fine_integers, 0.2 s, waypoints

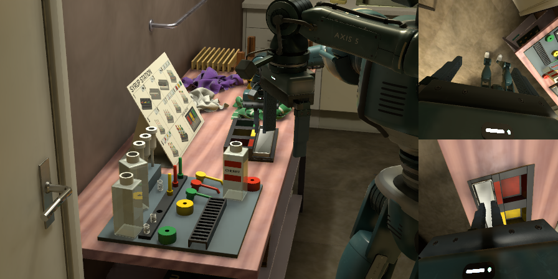R 110 -643 89, 2 6 -100, 88 -48 -1, 13. L 436 202 438, 0 0 -100, 0 -100 0, 110. Base. Camera 909 1178 884, -30 -87 -39, -95 33 0
10954,-64259,8864,-26649,-15828,-708,1325,43631,20184,43821,31415,6,7,11000,0,0,0

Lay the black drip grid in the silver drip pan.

16000,-62380,10489,-26472,-15550,-1455,1325,43639,20191,43807,31412,7,2,11000,2,4,2
